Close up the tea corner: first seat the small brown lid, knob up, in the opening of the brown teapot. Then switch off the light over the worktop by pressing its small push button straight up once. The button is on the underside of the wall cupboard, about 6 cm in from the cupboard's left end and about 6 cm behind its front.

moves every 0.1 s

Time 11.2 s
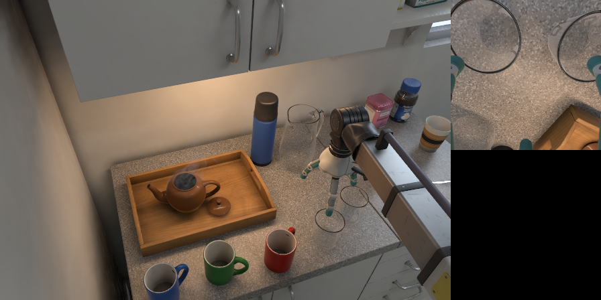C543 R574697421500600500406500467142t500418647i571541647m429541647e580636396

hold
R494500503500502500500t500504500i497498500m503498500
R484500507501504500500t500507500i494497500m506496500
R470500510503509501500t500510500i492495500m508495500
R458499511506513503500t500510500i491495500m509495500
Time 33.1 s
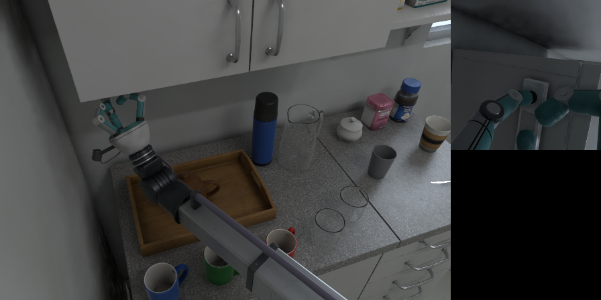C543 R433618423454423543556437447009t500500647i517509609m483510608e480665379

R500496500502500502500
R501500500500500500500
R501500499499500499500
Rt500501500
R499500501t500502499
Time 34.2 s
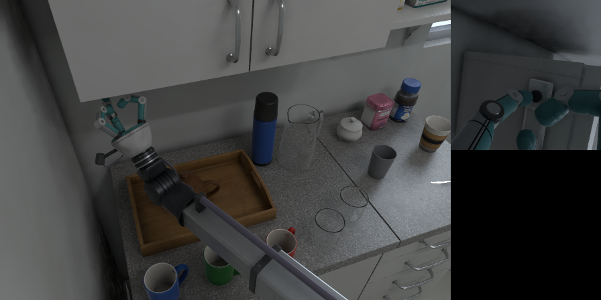C543 R433621423449428547552430451010t500500646i517509609m483510608e483665376

R500508500496500496500
hold
hold
hold
R504505496497500498500
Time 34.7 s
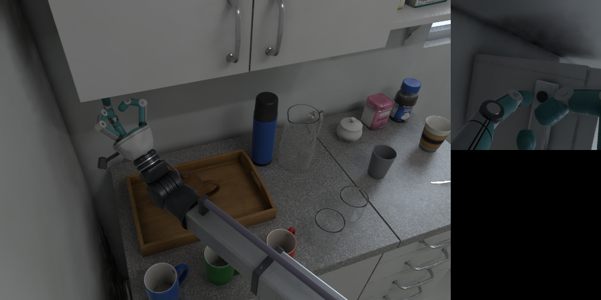C543 R433623423446432550550427453010t500500646i517509609m483510608e484665375

R509511490495500495500
R518517482492500492500
R525521477491500490500
R529523472490500490500
R531522471491501491500
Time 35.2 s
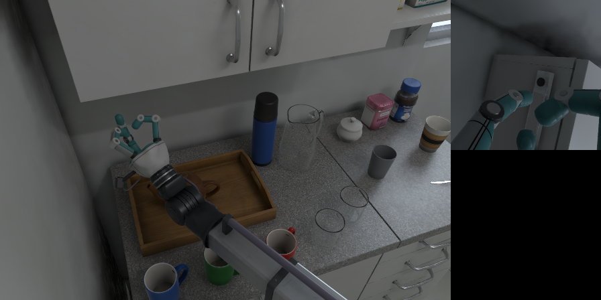C543 R442632413438447558539415464010t500500646i517509609m483510608e499665361

R531520470492501492500
R530518471493500493500
R525514476495500495500
R519510483496500496500
R510505491
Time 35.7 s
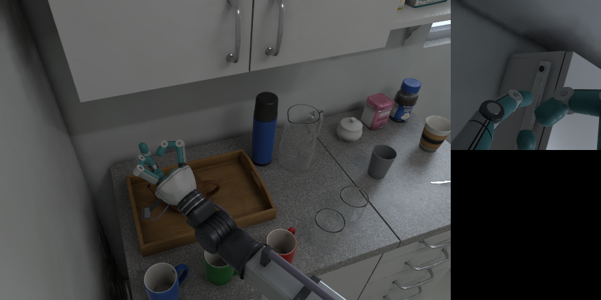C543 R456641400433461563529408473010t500500646i517509609m483510608e515665345

hold
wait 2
R500500500
hold
Rt500496502i501501503m499500504
Rt500476507i508505520m492504521
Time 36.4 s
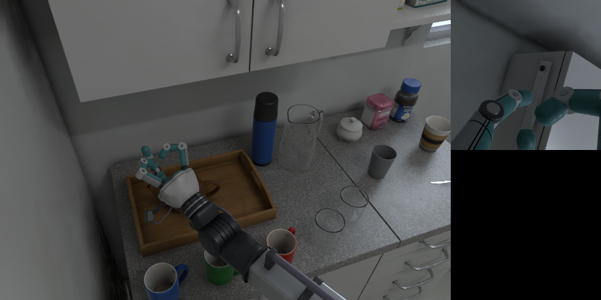C543 R457641400433461563528408474011t500498648i517510611m483510610e516665344

Rt500450508i529517536m471516537
Rt500432501i543525534m457525534
Rt500442494i545526518m454526518
Rt500464491i529517503
Ri514508498m486508498
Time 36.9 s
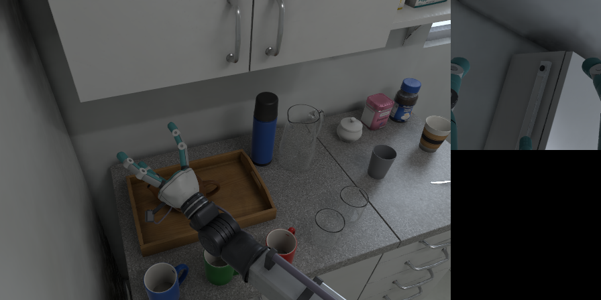C543 R457641400433461563528408474142t500421648i568539647m431539648e516665344

hold
hold
hold
hold
hold
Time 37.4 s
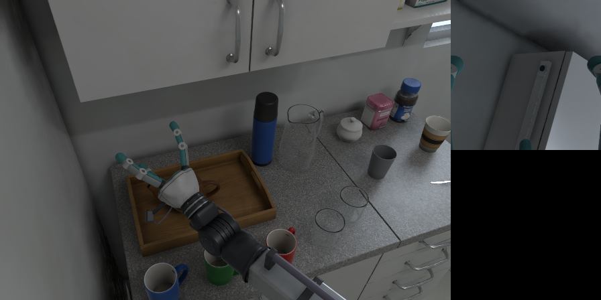C543 R457641400433461563528408474142t500418646i571541646m429541647e516665344

hold
hold
hold
hold
hold
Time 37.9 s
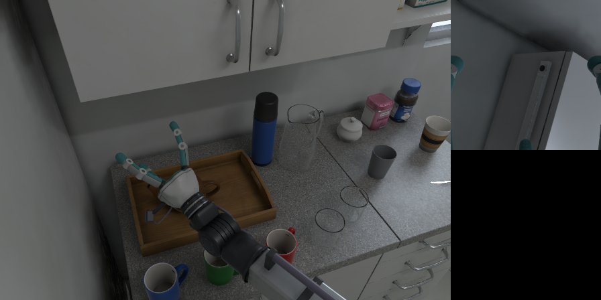C543 R457641400433461563528408474142t500418646i571541646m429541647e516665344

done
